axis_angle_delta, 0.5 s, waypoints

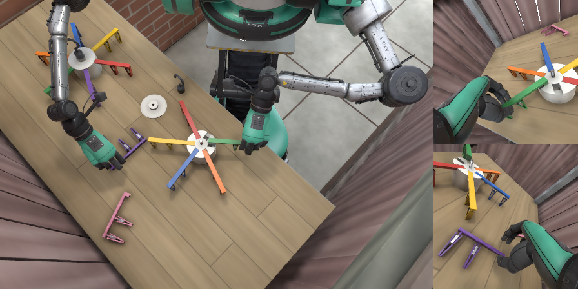R 438 -395 57, 1 1 -100, 64 77 1, 34, tips 15 22 124, 23 71 126, 6 71 126, -10 40 66, -22 39 60. L 369 4 95, 5 -10 -99, -100 6 -6, 10, tips 17 -33 125, 21 -58 125, 4 -57 124, -9 -40 66, -21 -39 60. Base. Camera 727 -47 1023, -35 -3 -94, -9 100 0

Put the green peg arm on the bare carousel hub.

right position: 0.0 0.0 -2.8; gripper: 2.3; thumb: 0.0 0.6 0.0; index: 0.1 -0.5 0.0; middle: 0.0 -0.6 0.0; ring: 0.0 0.1 0.0; little: 0.1 0.0 0.0
left position: 0.3 0.0 -0.4; rotation: -0.31 0.94 -0.14 2.2; gripper: 0.0; thumb: -0.1 -1.2 -0.4; index: 0.0 0.4 -0.1; middle: 0.0 0.6 -0.3; ring: -0.1 0.0 0.0; little: 0.0 0.0 0.0
base: 0.0 0.0 0.0
